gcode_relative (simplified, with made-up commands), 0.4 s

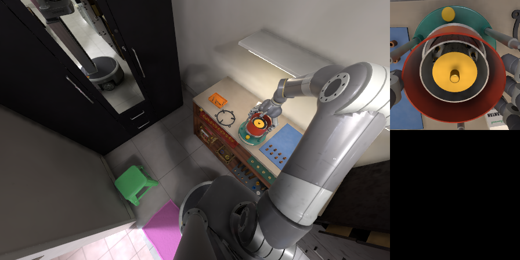R 617 161 187, 0 0 -100, 27 96 0, 121, tips 0 -74 176, 30 64 178, 0 70 178, -30 64 178. Base. Camera -9 198 906, 37 30 -88, 64 -77 0

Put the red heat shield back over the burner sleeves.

G91 G1 X0.9 Y-0.5 Z-17.0 A0.0 B0.0 C0.0 S106.4
